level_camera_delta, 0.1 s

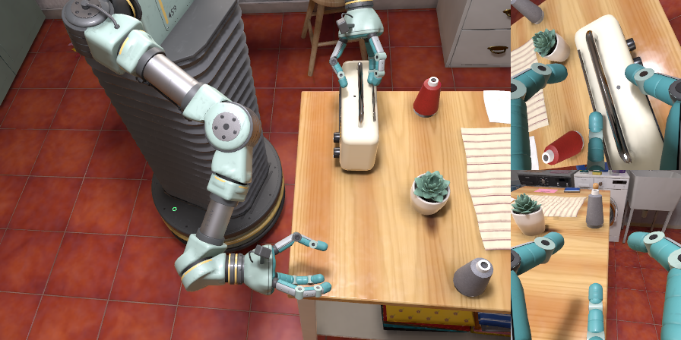R 22 852 290, 99 14 -1, -8 47 -88, 75, tips 0 -45 147, 39 23 147, -39 22 147. L 149 766 697, 3 71 -71, -100 3 0, 69, tips 0 42 147, 36 -21 147, -37 -21 147. Camera 965, -10 84 53, 99 12 0

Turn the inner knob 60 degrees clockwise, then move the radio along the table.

R500500500500500500501t500500500i500500500m500500500 L501479508500500500502t500500500i501499500m500500499
